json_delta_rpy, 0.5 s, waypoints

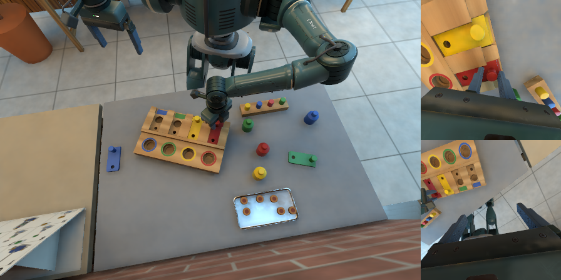R 364 -203 315, 0 0 -100, 0 -100 0, 110. L 410 105 59, 0 0 -100, -89 46 0, 32. Base. Camera 750 197 728, -37 -13 -92, -28 96 -3

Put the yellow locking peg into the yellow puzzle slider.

{"right": {"position": {"x": -0.1, "y": 0.0, "z": 0.0}}, "left": {"position": {"x": -1.1, "y": 1.2, "z": 23.5}, "rotation": {"roll": 0.0, "pitch": -0.2, "yaw": 0.0}}, "base": {"forward": -0.1, "left": 0.0, "turn_left": 0.0}}
